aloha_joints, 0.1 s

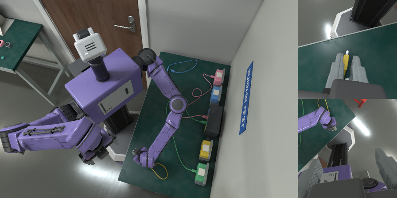R joints 163 35 61 84 29 -153 110, 377 -195 630, 0 0 -100, 0 -100 0, 94. L joints 78 1 65 75 97 82 48, 320 -80 38, -55 -8 -83, -14 99 0, 15. Torso joints 824. Base. Camera 625 -149 1381, -35 25 -90, 65 76 -5
[1.357, 0.009, 1.134, 1.315, 1.689, 1.433, 0.844, 0.16, 2.840, 0.613, 1.063, 1.459, 0.508, -2.675, 1.918, 1.00, 0.824, 0.000, 0.000, 0.000]

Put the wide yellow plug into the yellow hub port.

[1.323, -0.006, 1.120, 1.271, 1.683, 1.420, 0.823, 0.16, 2.840, 0.613, 1.063, 1.459, 0.508, -2.675, 1.918, 1.00, 0.824, 0.000, 0.000, 0.001]
